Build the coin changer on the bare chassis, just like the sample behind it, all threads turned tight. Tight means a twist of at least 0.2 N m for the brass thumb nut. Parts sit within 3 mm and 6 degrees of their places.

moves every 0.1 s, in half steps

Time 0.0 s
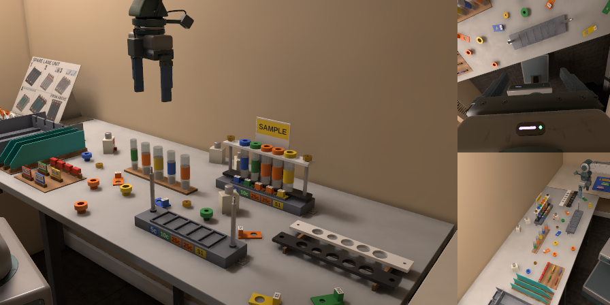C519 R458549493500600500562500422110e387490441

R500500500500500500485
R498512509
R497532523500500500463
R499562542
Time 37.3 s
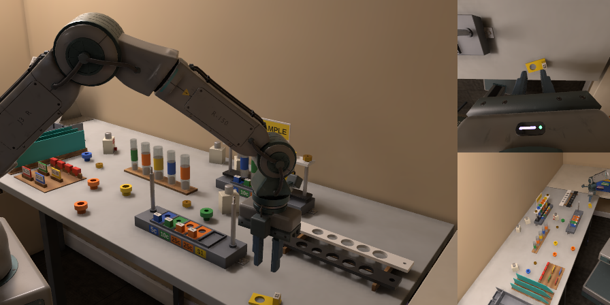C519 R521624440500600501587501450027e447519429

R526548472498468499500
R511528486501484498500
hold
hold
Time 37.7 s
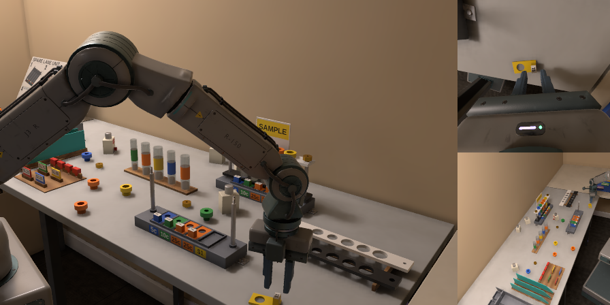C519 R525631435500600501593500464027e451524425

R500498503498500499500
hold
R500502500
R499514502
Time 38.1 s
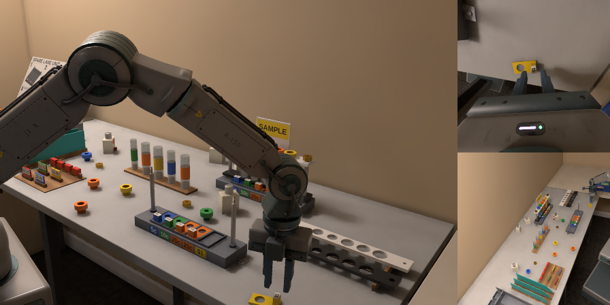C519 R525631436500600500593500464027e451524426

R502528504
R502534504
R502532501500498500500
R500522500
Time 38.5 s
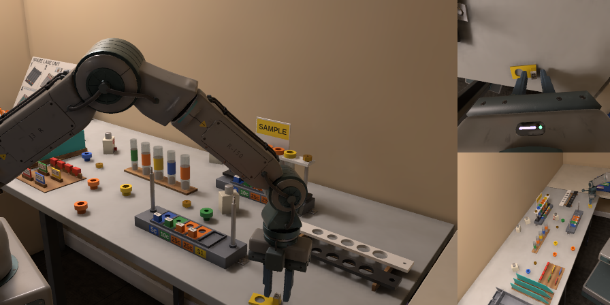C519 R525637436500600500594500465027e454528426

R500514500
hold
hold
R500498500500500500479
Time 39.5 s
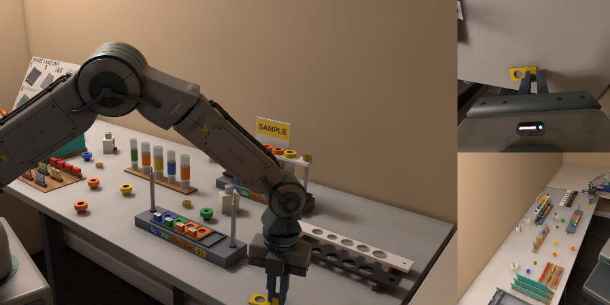C519 R525639436500600500594500465011e455528426

R490456510500514500500
R478426526500532500500
R466406542500550500500
R460394550499558502500
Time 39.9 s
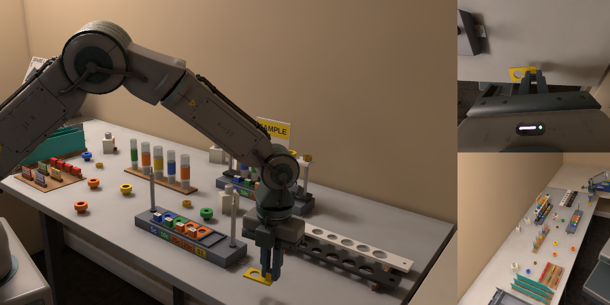C519 R521625442501600500583499444011e447519431

R457394550500560503500
R456398552502562501500
R455402553502566501500
R452412557500568503500
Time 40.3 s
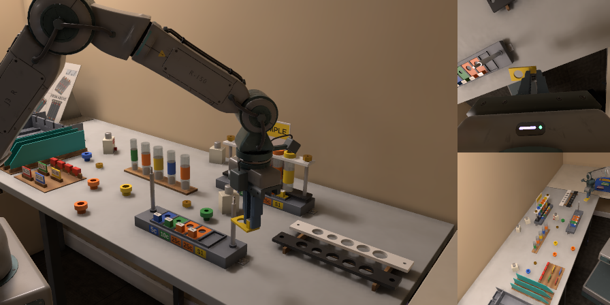C519 R511602453501600501549500413011e432506439

R452426559499570502500
R452446559499572502500
R450462560500572500500
R451482558500572500500
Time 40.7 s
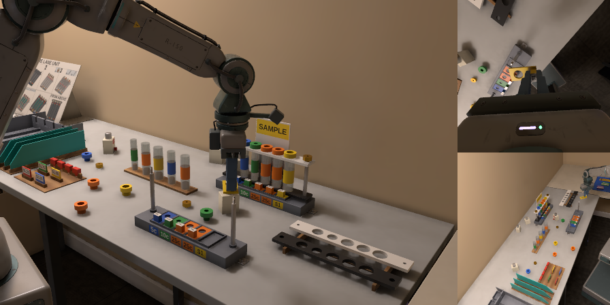C519 R500589466501600500498500400011e420500445

R452500557500572500500
R455536556502568501500
R457568553502562501500
R468598539500548500500
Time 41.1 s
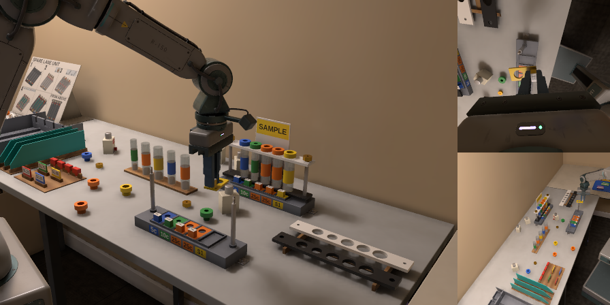C519 R490596478501600500450500414011e416499451

R480614523500530500500
R490622510500514500500e550532523
R496616505500506500500
R499586502
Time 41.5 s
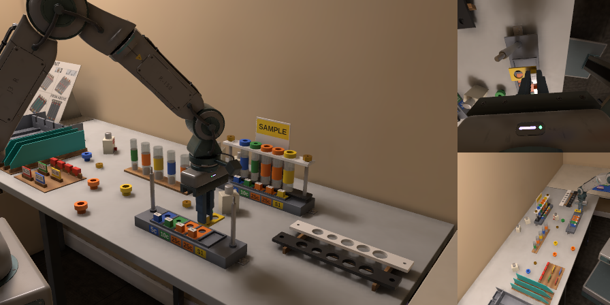C519 R488622481500600499438500422011e426505457

R499550502501500498500
R498522499
hold
hold
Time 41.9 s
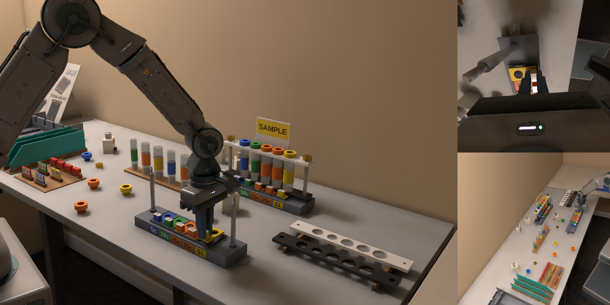C519 R487629481501600500437501422011e429508458

hold
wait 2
R500502500
R501504498
R501506498
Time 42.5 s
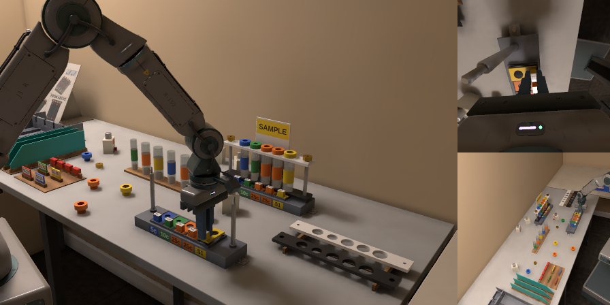C519 R488629481501600500438501422011e430508458

R500506500
R500506500
R498506499
R500508500
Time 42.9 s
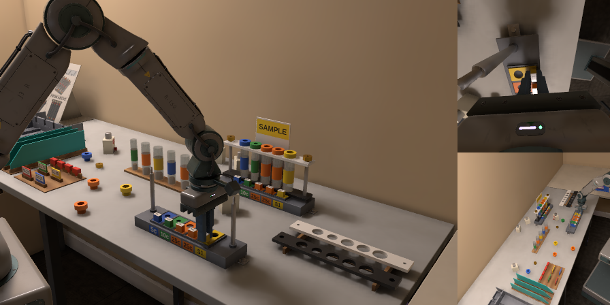C519 R488630481501600500438501422011e430509459

R500508500
hold
hold
hold
R500500500500500500511
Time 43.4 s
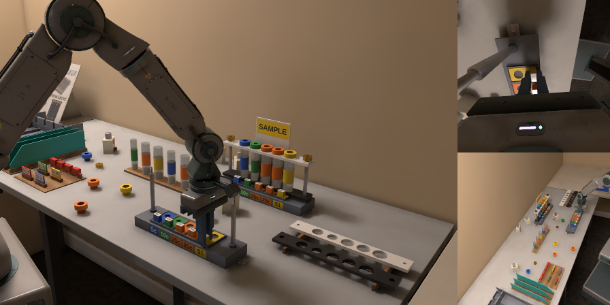C519 R488631481501600500438501422011e431509459

hold
hold
hold
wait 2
R500476500
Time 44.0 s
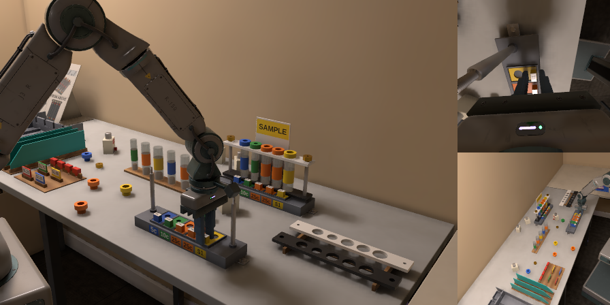C519 R487631481501600500438500422022e431509459

R500450500
R500426500
R500414500
R500422500
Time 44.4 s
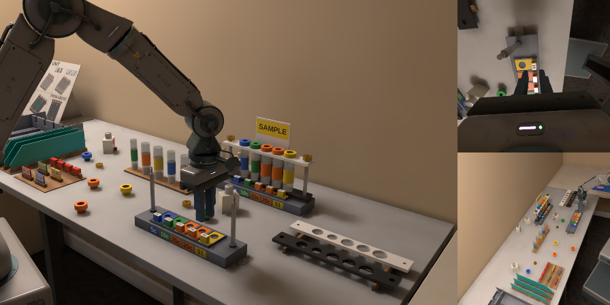C519 R488615481501600500438501422022e423503456

R501440498
R501468498
R500490500
hold
hold
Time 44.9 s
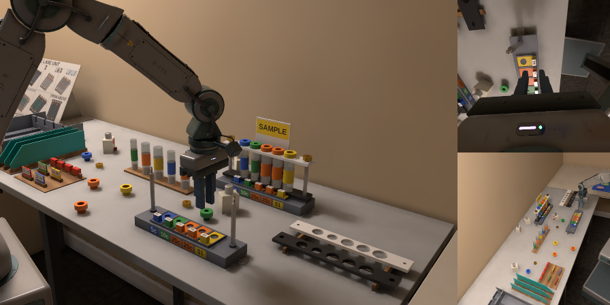C519 R488609481501600500437501422022e419501454

B501500501
B509500510
B524501527
R502502504 B539502546
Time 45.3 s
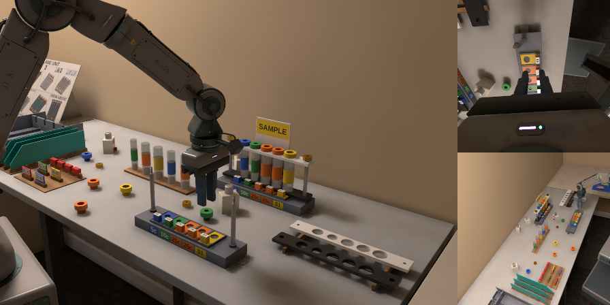C519 R489608487501600500440501420022e422501459

R502504507 B549503557
B553503560
R499500501 B550503556
B541502545
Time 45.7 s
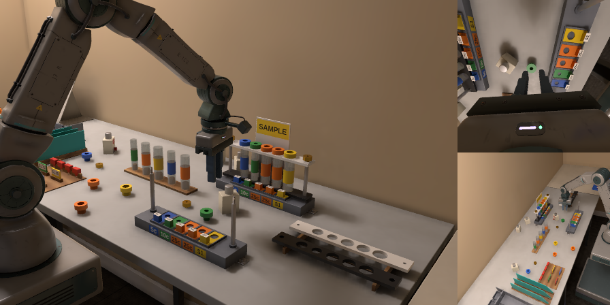C519 R492609523501600500455501411022e431501483

R499498498 B527501528
B510500510
R502498493
hold
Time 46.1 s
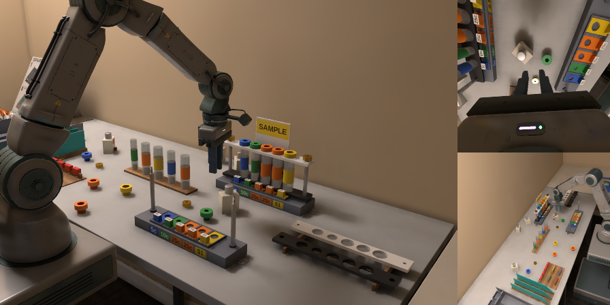C519 R492609534501600500460500408022e433501491

R500500500
hold
hold
R502498496500498500500 B500500500
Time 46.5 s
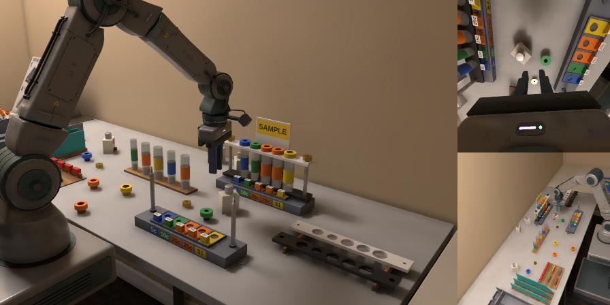C519 R492609533501600500460501409022e433501490

R516496485500492500500
R535494467500482500500
R561498445500470500500
R579506428500460500500
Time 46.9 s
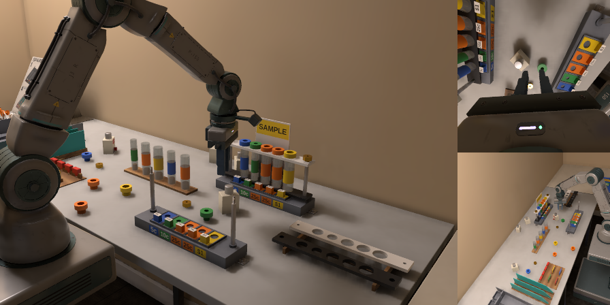C519 R500608527501600500472501404022e437502487

R585510421500454500500
R587510419500454500500
R587508419500454500500
R588506421500454500500
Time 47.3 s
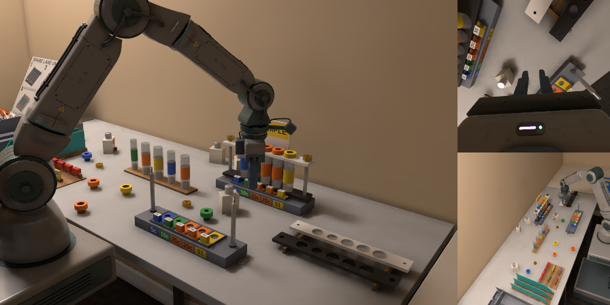C519 R518610509501600501506501400022e448506481

R585508421500454500500
R585512421500454500500
R584522422500456500500
R583534425499456498500
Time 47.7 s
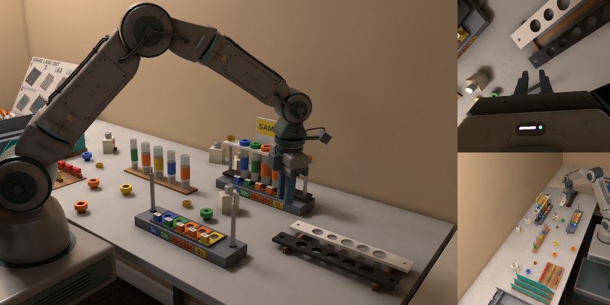C519 R537613492499600501539501408022e462514473

R582542426500456497500
R580546427502458499500
R579548426500460500500
R575550431499460498500
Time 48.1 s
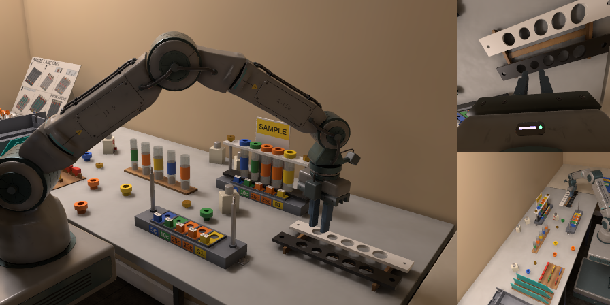C519 R555623476499600500566501425022e475529464

R558546447500468497500
R536540464500480497500
R518522484499490498500
hold
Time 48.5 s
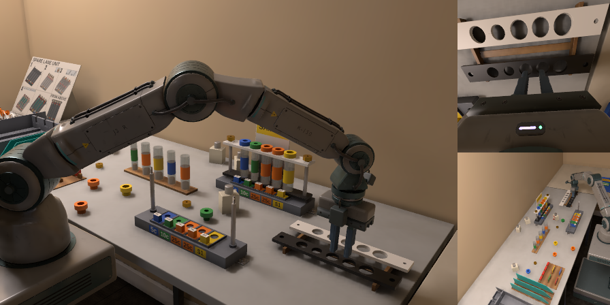C519 R564631468500600500578500437022e482540459

hold
hold
R501518502
R501534504
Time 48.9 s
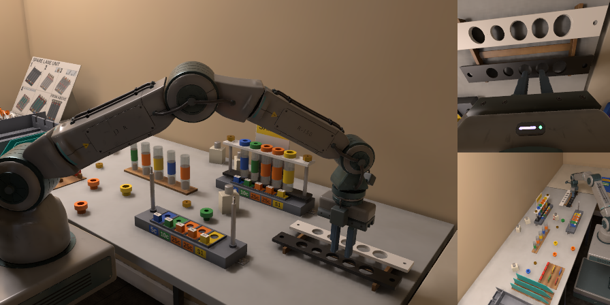C519 R564631468500600500578500437022e483541460

R501534504
R501518502
R500508500
hold
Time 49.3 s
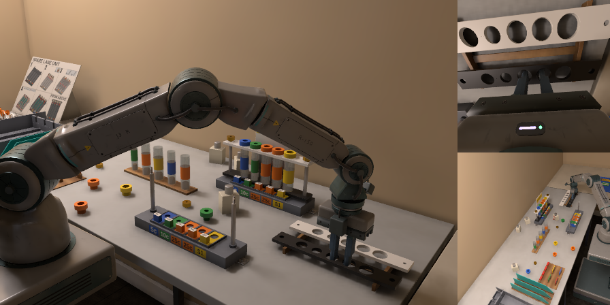C519 R564637469500600500578500437022e484543460

hold
R499498498500498500478
hold
hold
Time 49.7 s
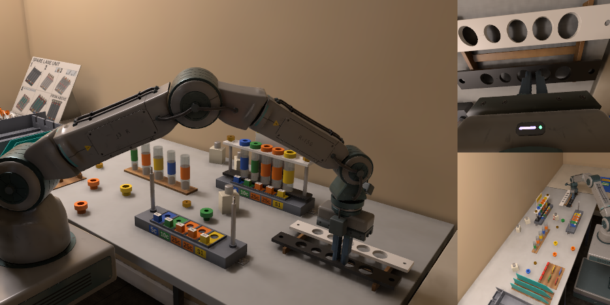C519 R564637469500600500578500438008e484543460

hold
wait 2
R498480501
R492456503
R469430512
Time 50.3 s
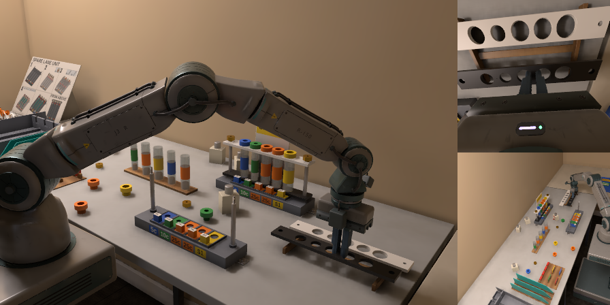C519 R563631469500600500578500438008e483540460

R443416522
R428408525
R424408526
R424412526
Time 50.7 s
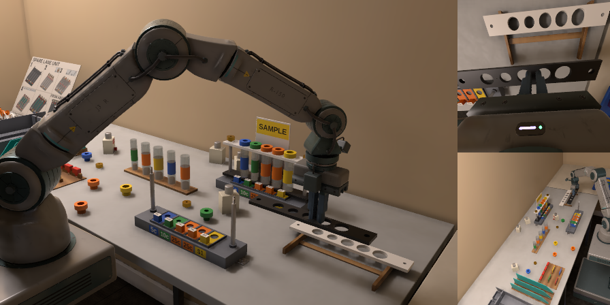C519 R548612474501600500578499438008e469521462

R423414528
R418418531e420432502
R413424532
R403444532
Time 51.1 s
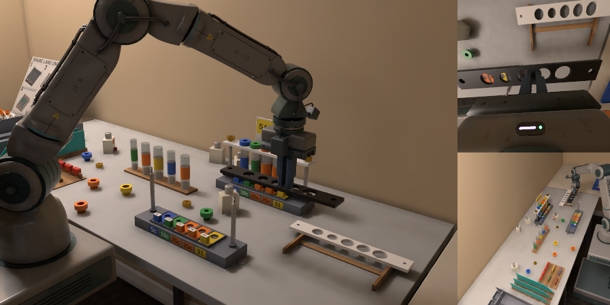C519 R530595480501600500578499438008e452506462

R397466537
R391490539
R390506538500500500500
R388514539
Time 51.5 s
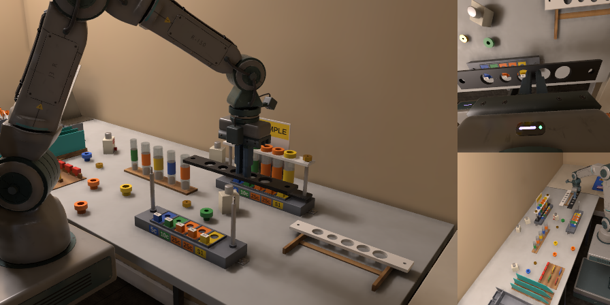C519 R506594488501600500578499437008e433496464

R388516539
R390520538
R397520534
R430522524
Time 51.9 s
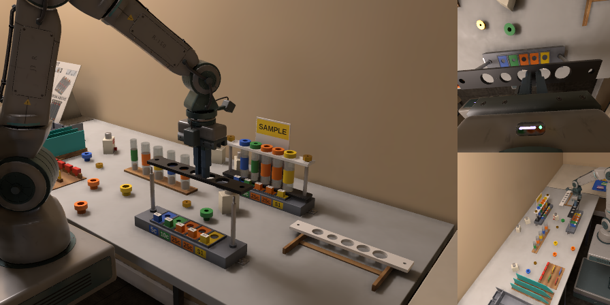C519 R483598496501600500578499438008e417491465

R466520511
R491514505
hold
hold
